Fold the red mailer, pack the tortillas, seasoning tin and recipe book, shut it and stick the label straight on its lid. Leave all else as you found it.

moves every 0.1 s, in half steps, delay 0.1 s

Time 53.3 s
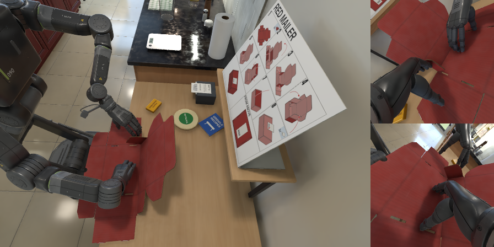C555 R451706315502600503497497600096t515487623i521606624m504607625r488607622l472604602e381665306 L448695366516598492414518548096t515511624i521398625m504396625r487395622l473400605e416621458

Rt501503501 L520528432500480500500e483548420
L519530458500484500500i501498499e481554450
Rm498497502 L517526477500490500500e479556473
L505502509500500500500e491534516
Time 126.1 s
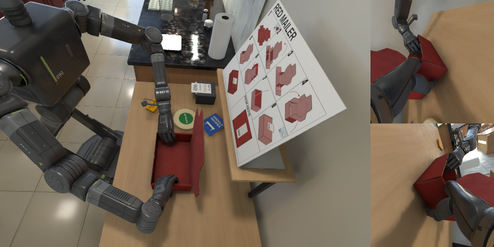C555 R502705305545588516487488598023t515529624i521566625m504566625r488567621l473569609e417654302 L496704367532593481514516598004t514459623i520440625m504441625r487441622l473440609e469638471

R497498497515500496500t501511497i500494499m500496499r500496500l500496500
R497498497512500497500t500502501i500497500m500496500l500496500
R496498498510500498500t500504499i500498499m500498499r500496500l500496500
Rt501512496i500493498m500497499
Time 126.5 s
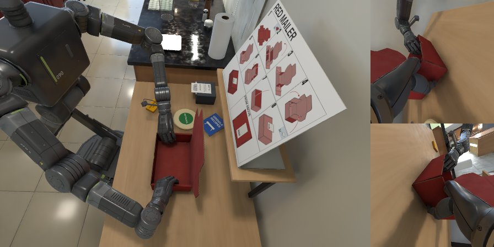C555 R502704304547585523488481597013t515534623i521563625m504563625r488563621l473565609e419653302 L496704366532593481514516598004t514459622i520440625m504441625r487441622l473440609e469638471

Rt503526488i499487495m500494497
Rt503521491m500495498
Rt503523488i500488496m500495498 Lt505471484i500515494m501508495r501504499
hold
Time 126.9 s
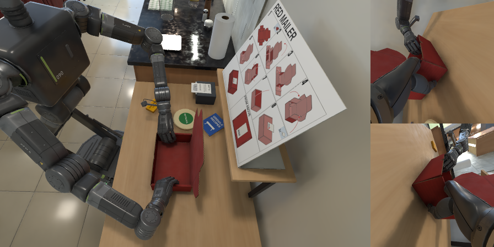C555 R502704304547585523488480597005t516540621i520559623m504560623r488561621l473563609e419652302 L496704366532593481514515598004t514459622i520440625m504441625r487441622l473440609e469638471

Rt503525488i500486495m501493498r500497500l500497500
Ri499485495r500496500l500496500
Rt503525488m501492498
Rt503526487i499485494r500495498
R496500498496498498500 L496500505497502501500
R497502497485498500500 L496502509503502499500
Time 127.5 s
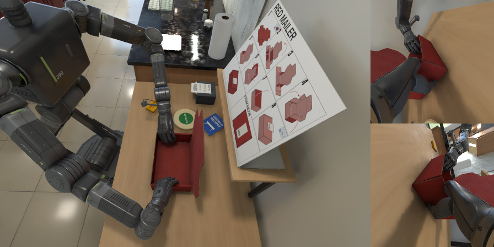C555 R502704304547585523488480597004t516540622i521558624m505558624r488559622l473561610e419652302 L496704366532593481514515598004t514459622i520440625m505441625r488441622l473440609e469638471

R496508494478498501500 L495508511509502500500
R495518491476498500500 L497516512513500499500
R495528491478500501500t502524488i498482493m500492496l501498499 L499524513515500500500
R494538489480502500500t503524487i499483493l500498499e489506495 L499530513513500501500t505473485i500518493m500511495r500506498l501502500
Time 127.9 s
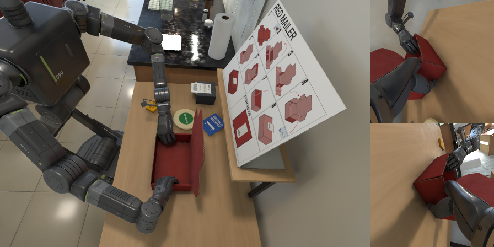C555 R502704304547587513486493599003t516542621i521561625m505560625r487559621l473560609e417654302 L496705367532594487514509599004t514457622i520438625m505439625r488440622l473440609e469637469

R494542489487502501500e491506496 L500530515513500501500
L500530515
Lt505474486m501510496r501506498l500502499
hold
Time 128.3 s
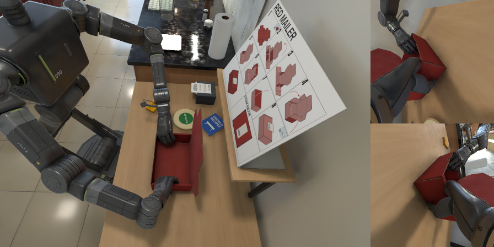C555 R502705304547588508486498599003t516543621i522562625m504560624r487559621l473558609e416654301 L496705367533594490515505599003t514457622i520438625m504439625r487441622l473441609e470636467

hold
R495518496497502501500 L499508506503498503500
R496498505500502500500t502518492i498486496m500493498r500497499 L501488498499498502500t504480490i500514495m500508497r501504498l500501500
R496494505t501506498i499495499m500498500r500499500 L500484496499498502500t501493497i500505498m500503499r500501500
R496490505501502498500t500501500i500501500m500501500r500501500l500501500 L499482497t499500500i500499500m500499500r500499500l500499500
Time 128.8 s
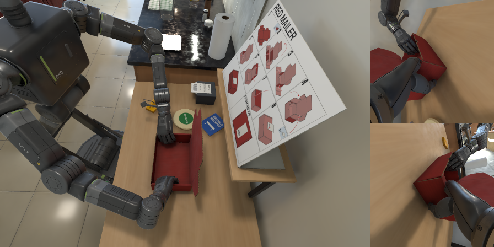C555 R502704304546588509486498599003t516542621i522561625m504560624r487558621l473558609e416655301 L496705367532594490515506599004t515457622i521438625m505440625r487441622l473441609e470636467

R496482505t500500499i501502500m500502500r500502500l500502500 L496478500t499500499i500497500m500498500r500498500l500498500
R493468506t500503499i501500500m500500499r500501500l499500500 L493470501t500498499i500498500r500499500l500499500
R491448505499500497500t499503499i501500500m500501500l500501500 L491450500t500498499i500498500m500498500r500498500l500498500
R491430505500500500500t499500499i500503500m500503500r500503500l500503500 L489434500t500501499i499496500m500496500r500496500l500496500
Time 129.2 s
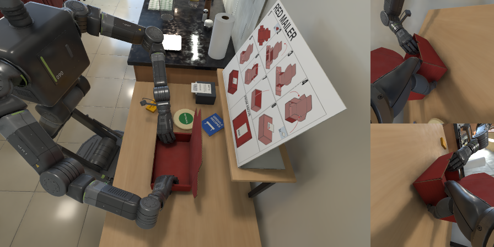C555 R501702304546588509487497599008t517539622i522563625m504561624r487560621l473559609e414656300 L495701366532594489514506599009t514461622i521437625m504438625r487440622l473440609e470635468

R489432504501500507500t499491500i500509500m500508501r500509500l499511501 L494430499501500503500t500511500i500494500m500494500r500492500l500491500
R487440505501500518500t498487501i499508500r500509500l500510501 L498440499501498507500t500514501i500497500m500496500
R483444503503504528500t499487501i499504500l500508500 L505442504502492510500t500513502r500496500
R480440500504510535500t499493501i499499500 L504440511503488512500t501505502l500498500
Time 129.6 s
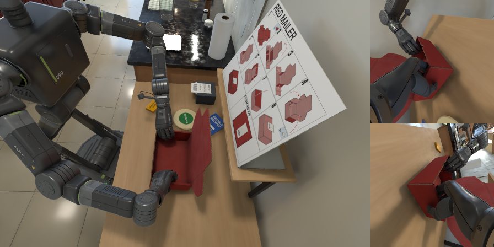C555 R499690305542590509487496599022t515532623i522569625m504567625r487567621l472568609e413653297 L494689366530595490514506599022t514469623i520432625m504433625r487433622l473432609e472629469

R474446495505518533500t500498501 L504450521505482513500
R472456489506528527500l500501500 L503466532505476513500
R470470484506534520500 L500484539506474511500t500499500e499482522
R471478482507538519500 L499492541507472510500
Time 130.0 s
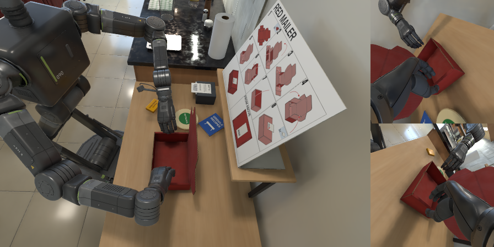C555 R494680304523597508499492600029t515525624i521569625m504569625r487569621l472571609e415649295 L495680369523597495502504600027t515474625i520432625m504433625r487432622l473431609e473624472

R472486483508538517500 L499496541507472510500
R474488484507540514500 L499498541507472510500
R474488484506540511500 L501498542505474509500
R473486481505540513500 L499498541505474509500
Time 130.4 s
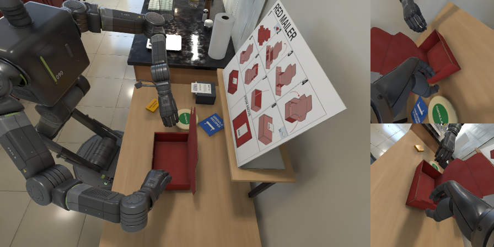C555 R489677300514599508526488596028t515525624i521568625m504569625r487569621l473571609e409652292 L495679377516599503483499598027t515474624i520432625m504433625r487432622l473430609e472622477

R473486481505540513500 L499498541507474510500
R473486481507540514500 L499496541507474510500
R472488483508538512500 L502496540507474510500
R473488481507538514500 L501498542505472509500
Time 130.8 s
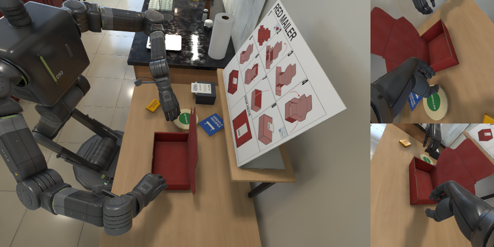C555 R484675296507599509552489584028t515525624i521568625m504569625r487569621l473571609e401655289 L495678385509599509466494594027t515474624i520432625m504433625r487432622l473430609e471621481

R473488481505538513500 L501498542505472509500
R473488481505540513500 L499498541507474510500
R473486481505540513500 L501498542507474510500
R473488481507540514500 L501498542507472508500
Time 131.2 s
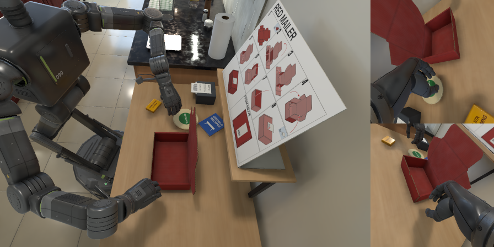C555 R479673293502599511571491570028t515525624i521568625m504569625r487569621l473571609e394656287 L495678393501599513451489587027t515474624i520432625m504433625r487432622l473430609e469621485

R473488481505538513500 L501498542506472507500e494488517
R473488481505538513500 L499496541505474509500
R473486481505540513500 L501496542507474510500
R473486481507540514500 L501496542507474510500
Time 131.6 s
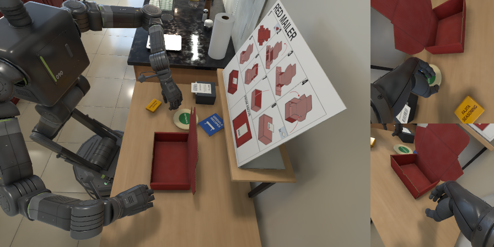C555 R473671288496599516589497545028t515525624i521568625m504569625r487569621l473571609e388657285 L495678402492598517436482574027t515474624i520432625m504433625r487432622l473430609e468619489

R473488481507540514500 L501498542507474510500
R473488481505538513500 L501498542505474509500
R476488485504532511500 L501498538505476509500
R481490489503524508500 L498498528504482506500
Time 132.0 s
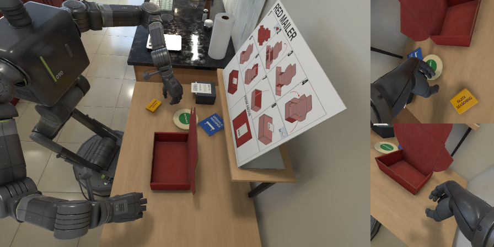C555 R468669284492597522598504519028t515525624i521568625m504569625r487569621l473571609e383657284 L495678410482597518425474561027t515474624i520432625m504433625r487432622l473430609e466618493

R490494493502514505500 L499498517
hold
hold
hold
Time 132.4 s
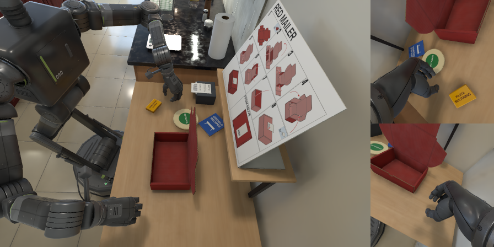C555 R466667283491596525599508508028t515525624i521568625m504569625r487569621l473571609e381656283 L494678413478596518421471554027t515474624i520432625m504433625r487432622l473430609e465618494

hold
R497498503
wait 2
R497498501
hold
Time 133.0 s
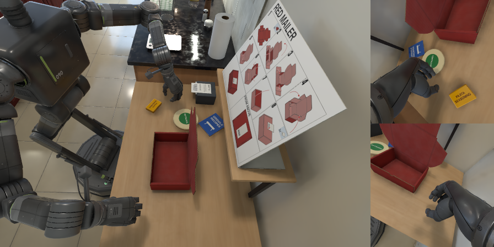C555 R466668283491596525599508508028t515525624i521568625m504569625r487569621l473571609e381657283 L494678413478596519421471554027t515474624i520432625m504433625r487432622l473430609e465618494

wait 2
Rt505501501i500505501m500501500
Rt529515497i501524500m499513504r500506502l500501500
Rt548534485i503548492m499542502r499523502l497510500
Rt547552468i505561478m500569487r497553493l492525495
Rt521560457i504548475m501566476r496565478l489540485
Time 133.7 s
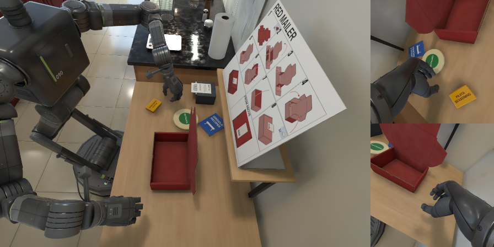C555 R466668283491596525599508508036t542537622i522592625m504584629r487576623l472574609e381657283 L494678413478596519421471554027t515474624i520432625m504433625r487432622l473430609e465618494

Rt493550462i503527480m501542476r497547479l491537481
Rt485530477i501511490m500517486
Rt492509493i501506494m500507493r499509491l499510492
Rt495503499i500503497l499506494
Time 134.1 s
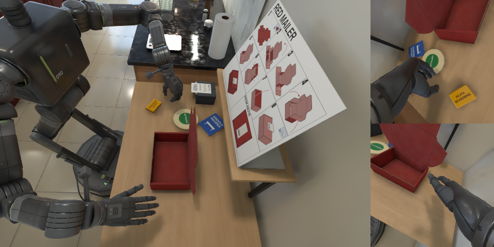C555 R466668283491596525599508508030t560601576i527641600m504650605r483639603l461617592e381657283 L494678413478596519421471554027t515474624i520432625m504433625r487432622l473430609e465618494

Rt497501500l499504495 Lt504498500i501496501m500499501
Rl500501498 Lt527487498i502481501m499486504r500495501l499499500
Lt547467485i504450492m499460503r498473502l496490500
Rl500499501 Lt547449469i505439480m500432489r496445493l492474495
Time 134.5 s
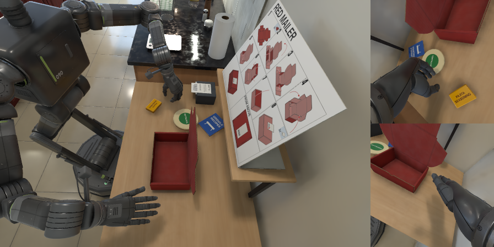C555 R466668283491596525599508508030t556604574i527644597m504653602r482645598l460621588e381657283 L494678413478596519421471554029t522471625i521427626m504430626r487431622l473430609e465618494

Rl499503496 Lt523441457i504450476m501436480r496435478l489458485
Lt496450461i502472479m501455475l491462481
Lt487471477i501487488l496476485
Lt490488491i501493493m500491491r499491491l499491492
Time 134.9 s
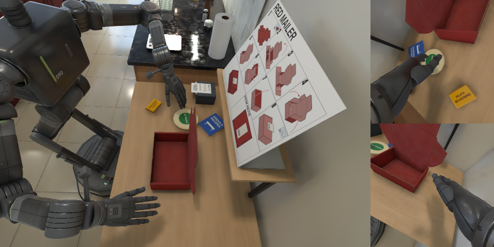C555 R466668283491596525599508508030t555604574i527644597m504653602r482645598l461620589e381657283 L494678413478596519421471554035t568409583i526363604m504356611r483365607l462390597e465618494

Lt493497500m500496496l499493493
R498498504502504501500 L499522502i500499499
R497496507505508502500 L503566503497500501500t497499500i500500499l499497496
R493496510508514506500 L502598505495500502500t500499499
